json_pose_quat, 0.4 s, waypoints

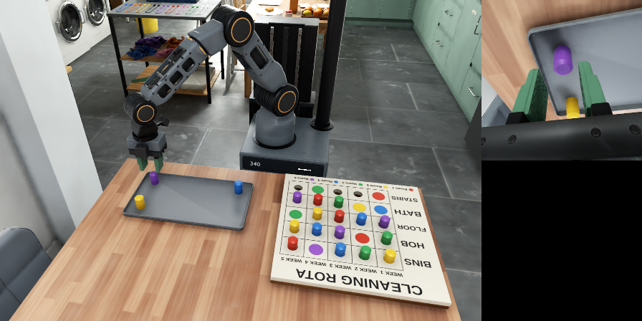R 402 -321 1003, 0 0 -100, -4 100 0, 38. Base. Camera 1215 131 1665, -79 -18 -59, -21 98 -1
{"arm": {"position": [0.402, -0.321, 1.003], "rotation": [0.002, 0.018, -1.000, -0.001], "gripper": 0.038}, "base": [0.000, 0.000, 0.000]}

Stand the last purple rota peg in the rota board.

{"arm": {"position": [0.401, -0.320, 0.967]}}
